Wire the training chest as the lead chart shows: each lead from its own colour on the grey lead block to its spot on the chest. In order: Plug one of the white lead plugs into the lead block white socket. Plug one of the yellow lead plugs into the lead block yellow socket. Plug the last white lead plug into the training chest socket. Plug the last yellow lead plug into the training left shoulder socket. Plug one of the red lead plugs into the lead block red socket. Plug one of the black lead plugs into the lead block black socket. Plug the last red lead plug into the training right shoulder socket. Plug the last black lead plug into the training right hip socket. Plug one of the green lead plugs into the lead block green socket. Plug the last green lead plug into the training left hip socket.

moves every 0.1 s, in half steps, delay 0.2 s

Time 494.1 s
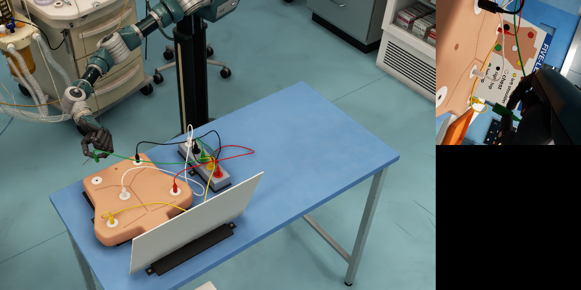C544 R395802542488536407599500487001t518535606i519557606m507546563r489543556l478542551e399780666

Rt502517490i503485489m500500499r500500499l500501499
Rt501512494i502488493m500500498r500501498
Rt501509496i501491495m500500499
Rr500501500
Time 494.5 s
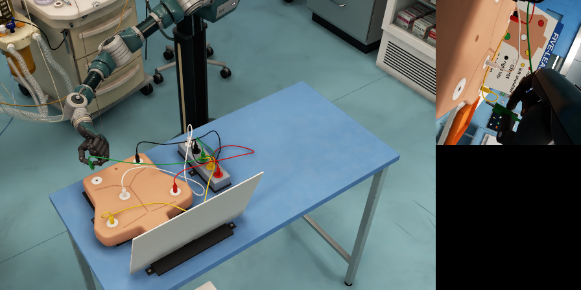C544 R393806540481534408598500480001t518535607i519557606m507546562r490543556l478542550e400783666

Ri501491494m500500501r500500501
R505496504
R508494503
hold
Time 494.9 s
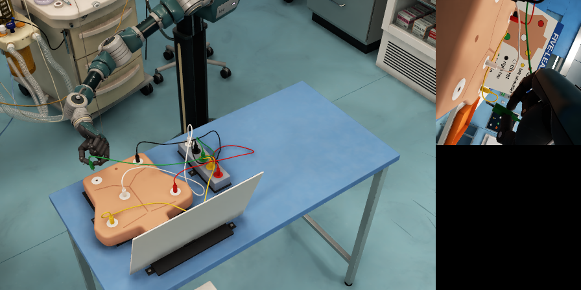C544 R393806540481534408598500480001t518535607i519557607m507546562r490544555l478543550e400783666

hold
R502498504
hold
R504508505496500502500
R502524507492500507500
R504536508490500510500
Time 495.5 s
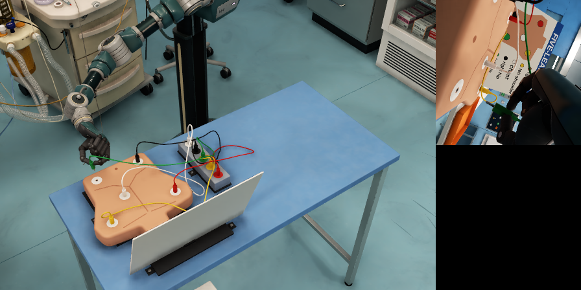C544 R393806540481534408598500480001t518535607i519557607m507546562r490544556l478543550e400783667

R504536508487500510500
R504530508488500509500
R502524507491500508500
R504516505
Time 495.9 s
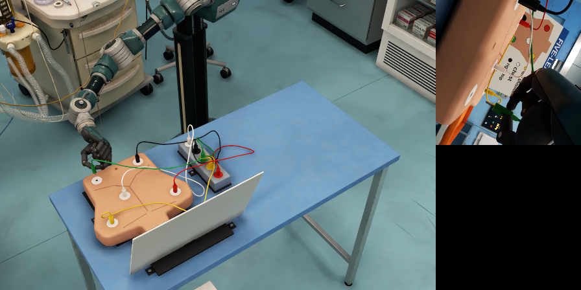C544 R394812541480527406598505480001t518535607i519557607m507546562r490544556l478543550e401788668

hold
hold
hold
R500498503499500502500
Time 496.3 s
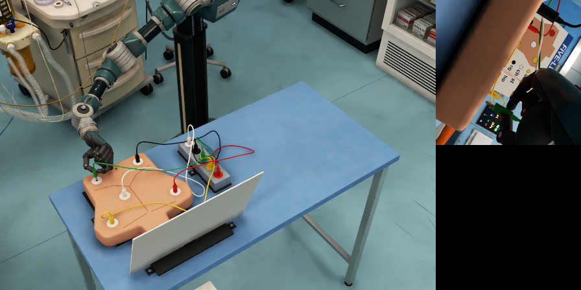C544 R394816541479522405598508480001t518535607i519557607m507546562r490544556l478543550e403792669

R500500500
R500504500
R502504501
R502506504
R502506504
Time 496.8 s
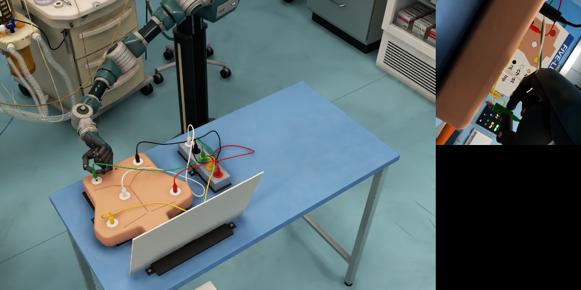C544 R394816541479522405598508480001t518535607i519557607m507546562r490544556l478543550e403792668

Rt501510495i502490494l501499501
R500506503t502513493i503488492
Rt502515491i503486490
Rt503518490i504484489
